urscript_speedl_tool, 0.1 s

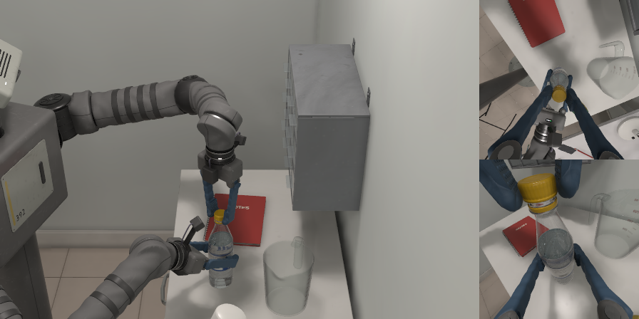R -39 1210 1363, 61 51 60, 70 0 -71, 55. L -41 1081 1361, 0 100 0, 78 0 -62, 29. Camera 1299, 0 56 83, 100 0 0

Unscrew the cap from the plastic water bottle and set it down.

speedl(in_tool([0.000, 0.000, 0.000, 0.00, 0.00, 0.00]), a=5) # right
rq_move(153) # right
speedl(in_tool([0.000, -0.002, -0.008, 0.01, -0.02, -1.95]), a=5) # left
rq_move(255) # left
